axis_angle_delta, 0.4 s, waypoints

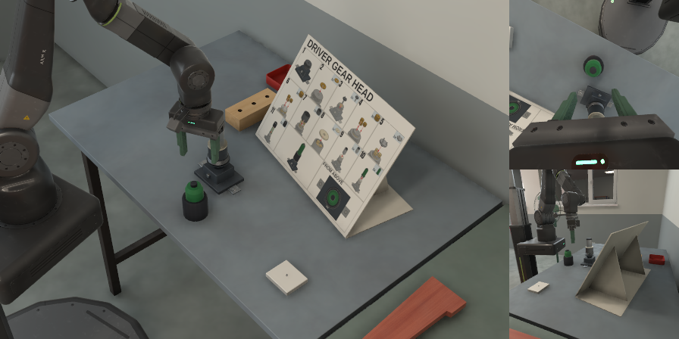R 351 -267 936, 1 0 -100, -24 97 0, 66. Base. Camera -607 -1080 2022, 61 42 -67, 57 -82 0

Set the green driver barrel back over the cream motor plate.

position: -3.6 -0.8 -3.7; rotation: 0.01 0.02 1.00 8.8
base: 0.0 0.0 0.0
